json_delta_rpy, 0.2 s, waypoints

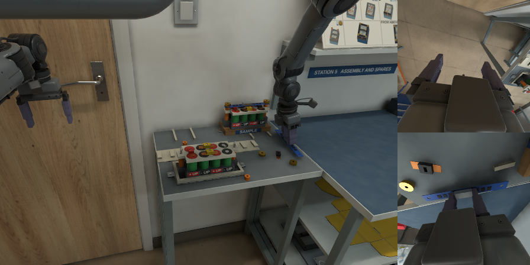R 328 -664 36, -4 -26 -96, 99 -15 0, 39. L 419 147 174, 0 0 -100, 0 -100 0, 94. Base. Camera -325 -77 507, 83 -27 -49, -30 -95 2

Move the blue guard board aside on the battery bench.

{"right": {"position": {"x": -1.2, "y": -1.4, "z": 0.3}, "grip": 0.00}, "left": {"position": {"x": -0.3, "y": -0.7, "z": -0.2}}, "base": {"forward": -0.2, "left": -0.3, "turn_left": 0.0}}
